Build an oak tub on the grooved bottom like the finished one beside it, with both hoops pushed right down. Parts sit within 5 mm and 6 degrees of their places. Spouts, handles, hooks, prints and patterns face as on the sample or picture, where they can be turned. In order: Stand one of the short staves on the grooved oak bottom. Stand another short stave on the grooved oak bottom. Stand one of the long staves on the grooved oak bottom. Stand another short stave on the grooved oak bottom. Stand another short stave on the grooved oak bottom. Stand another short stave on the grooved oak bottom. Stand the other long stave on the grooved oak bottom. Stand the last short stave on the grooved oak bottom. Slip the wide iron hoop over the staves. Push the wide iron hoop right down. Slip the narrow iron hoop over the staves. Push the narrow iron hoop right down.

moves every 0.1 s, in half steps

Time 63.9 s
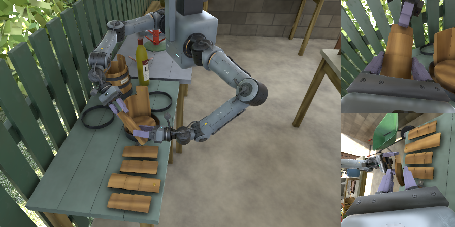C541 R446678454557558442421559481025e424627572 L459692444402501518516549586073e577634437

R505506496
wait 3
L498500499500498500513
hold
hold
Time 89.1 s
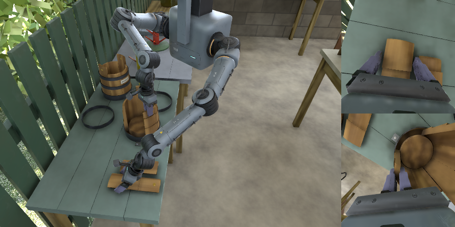C541 R471698478501600500438501578014e441602542 L439738405441581507512500599086e535652445

R500518500
R500510500
hold
hold
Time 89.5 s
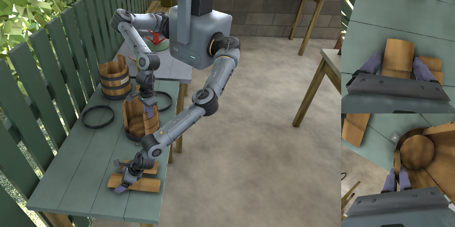C541 R471699477501600499438501578014e441603541 L439738405441581507512500599086e535652445

R500500500 L500500500501500498500
hold
hold
hold
R500500500500500500516 L501500498500500500479
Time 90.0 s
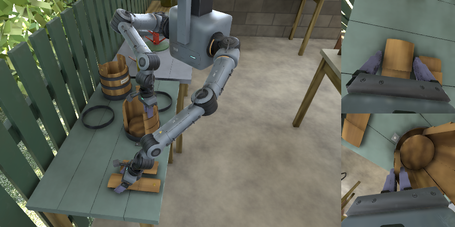C541 R471699477501600499438501578014e441603541 L439738405442581507512500599086e534652445

hold
hold
hold
hold
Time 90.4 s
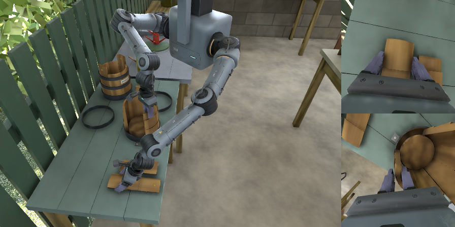C541 R471699477501600499438501578030e441603541 L439738405442581507512500599074e534652446

hold
R500486500500498500500 L500486500500498500500
R500450500499494502500 L499452502502496501500
R501432498497488501500 L500432500504494500500
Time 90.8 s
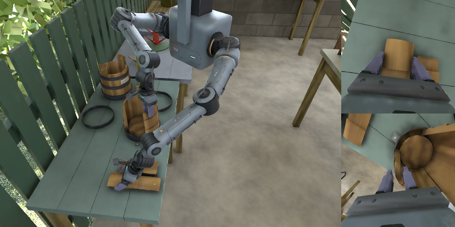C541 R471695478501600499436501577030e441600542 L439733405442581507511499599074e537650444

R499452497496480500500 L503446499510490499500
R498478499496472502500 L504468505515486497500
R502490501496466502500 L504476509515482497500
R501490498495464501500 L505476507516480496500
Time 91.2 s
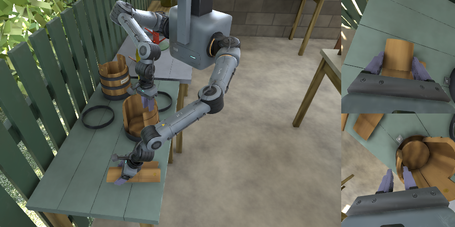C541 R471687477500600496422503562030e441595545 L440724406442581508500490599074e540646441

R499490497495464501500 L508478507518480497500
R499488497494464503500 L506480510518480497500
R499488497494464503500 L509482512518480497500
R498490499494462503500 L510482515518480497500
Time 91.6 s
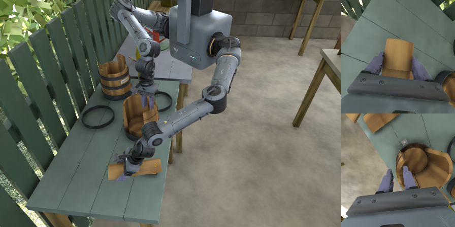C541 R471685477500600491408503538030e441591547 L441719408442581510484477596074e543645440

R498488499494464503500 L513484514516480496500
R499488497494464503500e505478512 L512486516516482496500
R498490496494464506500 L510488518516482496500
R498488499494464506500 L512488519518480497500
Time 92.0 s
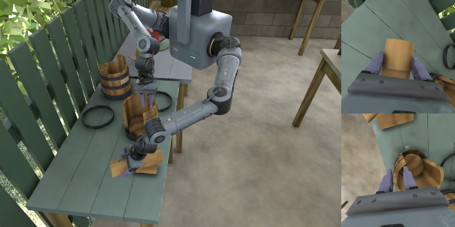C541 R471682476500599487401501510030e441587550 L444716412443581512469465589074e548645439

R498488499494464506500 L514488520518480497500
R499488497494464506500 L516490521516480496500
R499490497494464506500 L516492521517480494500
R497490498493464508500 L516492523517480494500
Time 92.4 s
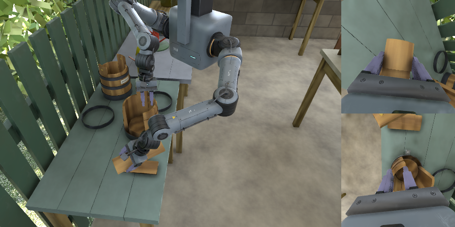C541 R471680476500598482402496482030e441584553 L447714416444582514455456577074e553646437

R497490498493464508500 L515492522516480496500
R499490497495464509500 L516496523516482496500
R499488497495466509500 L516496523517482494500
R498490499495466509500 L516494523517480494500
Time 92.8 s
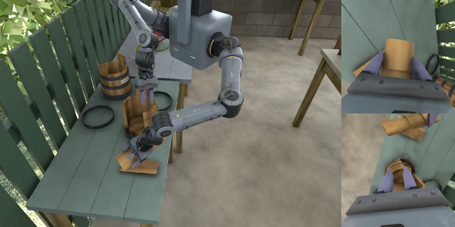C541 R470678475499597477411489457030e442581555 L451713421445582516442449563074e558648437

R497490498495464509500 L517496526518480497500
R498490496495464509500 L517498526516480496500
R499490497494464510500 L516498523517480494500
R498490499494466510500 L516498523517480494500
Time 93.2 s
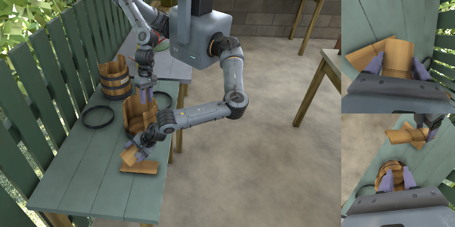C541 R470675475498596473427480435030e442578557 L455712427445582518431444546074e563650437

R499490497494466510500e510482511 L518500524517480494500
R498492496496464511500 L517500526517482494500
R499492497496464511500 L516500523517482494500
R499494497494466510500 L515500522517480494500
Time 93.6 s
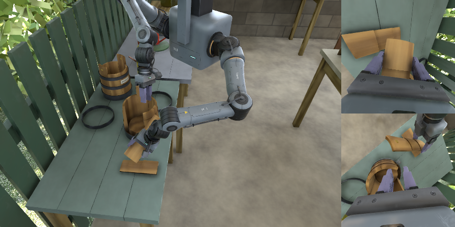C541 R469674474498595469449472418030e444574560 L459712432446582520423442527074e567651437

R498492496493466512500 L514502524517480494500
R497492498495466513500 L515502522516480493500
R499494497495466513500 L514502520516480493500
R498494496495466513500 L513502521516480493500
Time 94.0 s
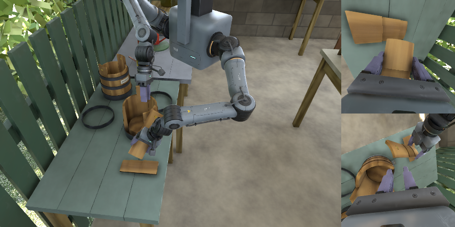C541 R469672474498593464475465410030e445572562 L462713437447582522417444508074e571653437

R498494496496466514500 L513502521517480494500
R499496497495466516500 L512502519517480494500
R499498497494466515500 L512502516516480493500
R499496497494468515500 L509502517516482493500
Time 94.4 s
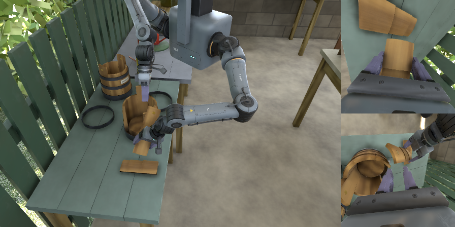C541 R469671473497592460504460408030e447570563 L465714442447582524415449487074e573655438

R498496496495468516500e513488505 L507502516516482493500
R499498497495468516500 L508502514516480493500
R500500496495466516500 L506502513516480493500
R500500496495466516500 L505502512516480493500
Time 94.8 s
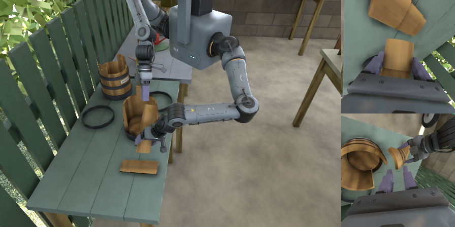C541 R469671472497590456532459415030e449568564 L466714445448582526416456469074e575656438

R498500496494468518500 L504500509516480493500
R499502497494470518500 L503500506516480493500
R500502496495472516500 L501502505516482493500
R499502497497476512500 L500502504512486495500
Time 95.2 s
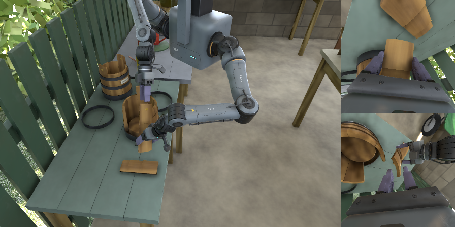C541 R468671472497587452556462427030e451567564 L467715447449581527420466452074e575657439

R498500499499488506500
R500500500
L500498500500500500500
hold
hold
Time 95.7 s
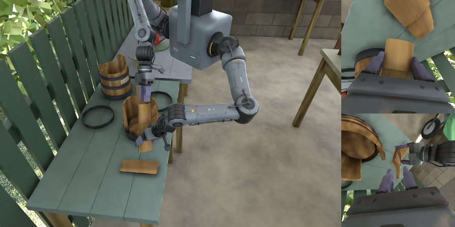C541 R468671471497587451561463430030e451566564 L467715447449581528421467448074e575658439

R499510495
R500520488
R499532481
R499538478500500500470e505522468
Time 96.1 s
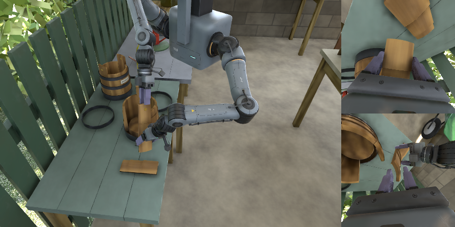C541 R468675469497587451561463430030e451569561 L467715447449581528421467449074e575658439

R498530483e502518476
R499516490e501510487
R499508497e500504496
hold
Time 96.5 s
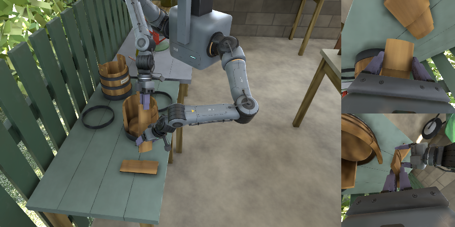C541 R468680467497587451561463430014e451572557 L467715447449581528421467449074e575658439

R498502499500500500500
hold
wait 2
L500498500500500500513
hold
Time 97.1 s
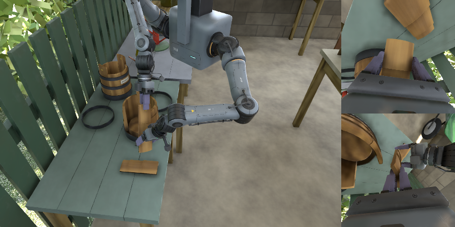C541 R468680466497587451561462430013e451572557 L467715447449581528421468448074e575658439

hold
hold
hold
hold
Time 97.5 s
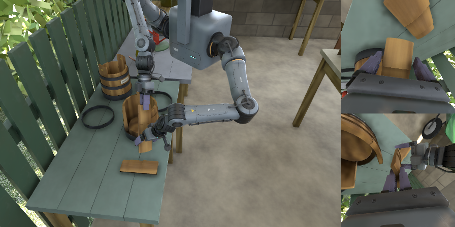C541 R468680466497587451561463430013e451572557 L467715447449581528421467448087e575658439

L502500497
L509494489
L519488479
R500494500501502498500 L531484467501498498500
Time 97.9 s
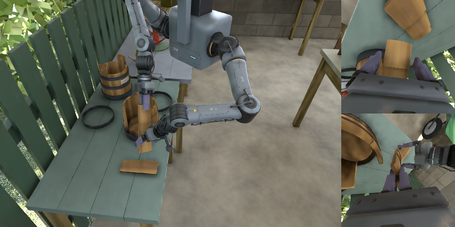C541 R468680466497587451561463430013e451572557 L469713444449581528421468448087e576657439

R500490500502506497500 L532484461502492497500
R497482498509512493500 L522490466506484494500
R491476499513518489500 L512500475508478491500
R482472494516524488500 L501510478509472489500
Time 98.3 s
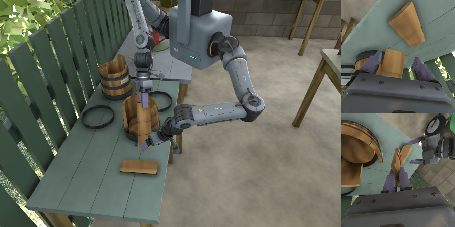C541 R466676466498591459550465421013e451572558 L474711436450583524427475436087e580655438

R475472492518528490500 L495518476509468489500
R471474490518528490500 L492526474510466487500
R469478489518528490500 L487530474510464487500
R468482491519528491500 L482534476509464489500
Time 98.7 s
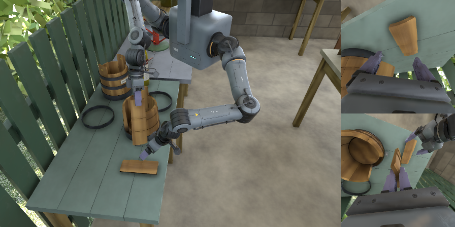C541 R460670464498596473528475407013e452573555 L471717431452586518445486418087e576657438

R471488494518528492500 L481536477508466491500
R473496498518530492500e498526476 L483538478508466491500
R477504503519530495500e500528472 L483536481508464491500
R487512511518528497500 L483530485507464492500
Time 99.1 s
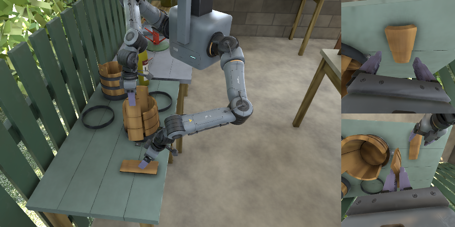C541 R455670464499599489506489401013e453578550 L467725427455588511468495405087e570660440

R496518519518528497500 L488526488506466494500
R501520522515524497500e497526482 L495520493506472494500
R505520519513518498500 L496512495505480496500
R505512512507510500500 L498504496501488498500e497496498
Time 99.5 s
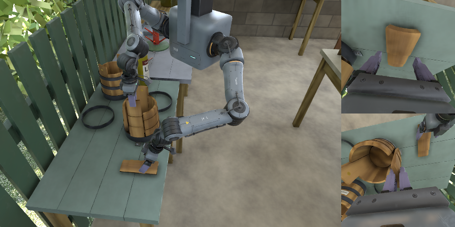C541 R455674469500600500489500401013e453583546 L466729425456590506487500401087e567663441

R503506506502504501500 L501500498501494498500
hold
hold
hold
hold
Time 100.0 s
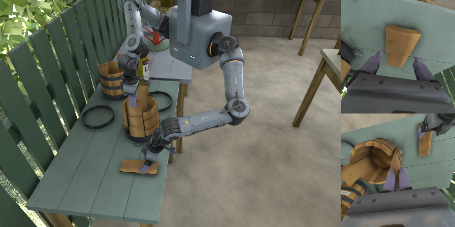C541 R455675469500600500488500401013e453583545 L466729425457590505488500401087e567662440

R500500504 L500504500
R500504512 L499508502499500502500
R500506516501500498500 L499516502
R501508519 L500524500
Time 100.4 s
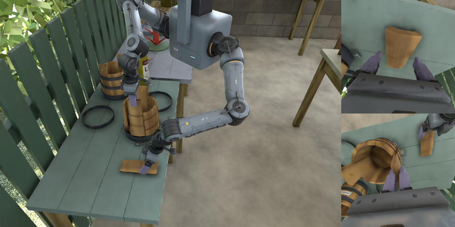C541 R455676472500600500488500401013e451583547 L466732425456590505488500401087e567663441

R500512512 L500530500
R500518504 L500532500
R502526501 L500524500
R500530500 L500514500
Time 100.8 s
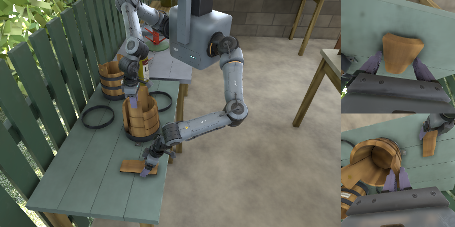C541 R456681473500600500488500401013e449584547 L466737425456590505488500401087e567665442

R500530500
R500526500
R500516500
R500506500
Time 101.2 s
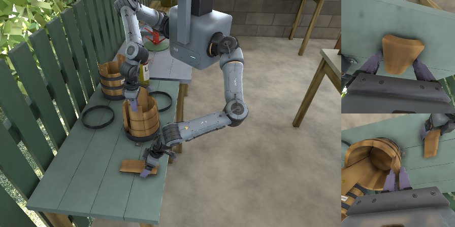C541 R455685473500600500488500401013e448587546 L466738425456590505488500401087e567665442

hold
R500502500
hold
hold
R500500500
hold
hold
hold
R500500500500500500517 L500500500500500500479
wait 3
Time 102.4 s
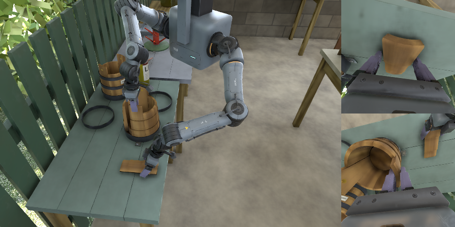C541 R456685473500600500488500401025e448587545 L466738425456590505488500401087e567665442

hold
hold
R500494500 L500496500
R500482500 L500482500
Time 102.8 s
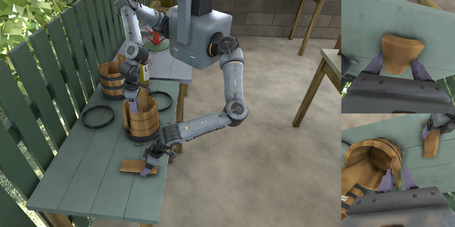C541 R456685473500600500488500401030e448587546 L466738425456590505488500401073e567665442

R500464500 L498464499500502500490
R501446498499498497500 L500444500503504502500
R501438498497496494500 L501432503510506506500
R500446496494494490500 L500430504517512507500
